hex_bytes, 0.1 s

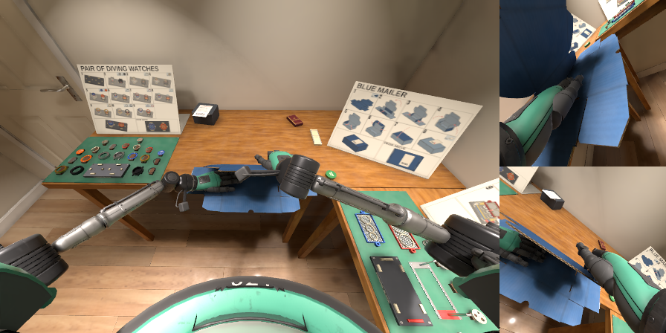R 72 410 315, -2 99 15, 2 -15 99, 0, tips 65 96 80, 23 81 105, 5 84 111, -14 78 106, -32 68 91. L -118 606 383, 29 95 15, -87 32 -37, 28, tips 55 -104 75, 26 -143 97, 4 -150 106, -18 -145 98, -40 -122 85. Base. Head 0 48. Camera 1448, 0 75 66, 100 0 0

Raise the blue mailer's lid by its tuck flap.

80775E893800800800FFF800800800800800800800800800800800800800800800800800800800800800DCA8008008008008008008007F37FF800800800800800800800800800800800
